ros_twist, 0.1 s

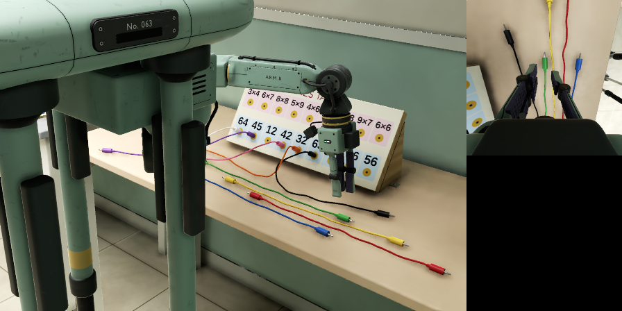R 622 -143 82, -1 -20 -98, -100 3 0, 26. Base. Camera -395 -631 636, 72 57 -40, 63 -77 3

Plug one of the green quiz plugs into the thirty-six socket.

twist: {linear: {x: 0.000, y: -0.010, z: -0.060}, angular: {x: 0.24, y: 0.00, z: -0.03}}
gripper: {position: 0.021}
cmd_vel: {linear: {x: 0.000, y: 0.000}, angular: {z: 0.00}}
